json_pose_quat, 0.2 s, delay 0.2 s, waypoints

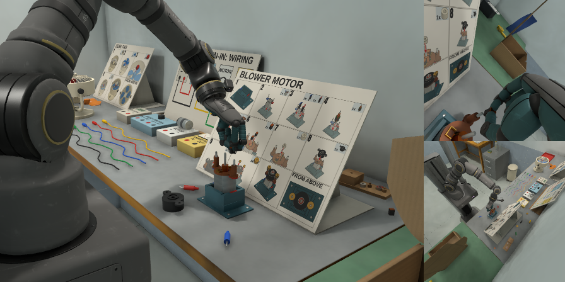R 467 98 135, -1 -5 -100, -4 -100 5, 0, tips 15 30 90, 16 46 92, 5 38 53. Base. Camera -30 -522 411, 56 77 -30, 81 -59 -1
{"arm": {"position": [0.467, 0.098, 0.135], "rotation": [0.026, 0.999, -0.021, -0.005], "gripper": 0.000, "thumb": [0.015, 0.030, 0.090], "index": [0.016, 0.046, 0.092], "middle": [0.005, 0.038, 0.053]}, "base": [0.000, 0.000, 0.000]}

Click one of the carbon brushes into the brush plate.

{"arm": {"position": [0.456, 0.125, 0.107], "rotation": [0.024, 0.999, -0.042, -0.009], "thumb": [0.015, 0.035, 0.088], "index": [0.017, 0.041, 0.089]}, "base": [-0.001, 0.000, 0.000]}
